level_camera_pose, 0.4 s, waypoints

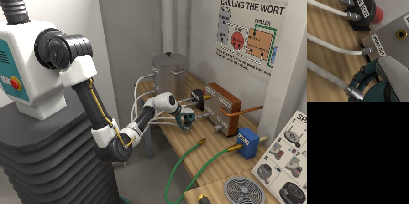R 124 663 865, 21 97 -12, 66 -5 75, 14, tips 15 31 124, 25 60 125, 6 60 125, -10 40 61, -21 40 55. Base. Camera 726, -3 51 86, 100 5 0
R531666466521597488566495575014t500500500i500500500m500500500r500500500l500500500 B500500500

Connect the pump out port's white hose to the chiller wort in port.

R545660458523596487564495577000t503525490i497486495m499488494r500501496l500501497
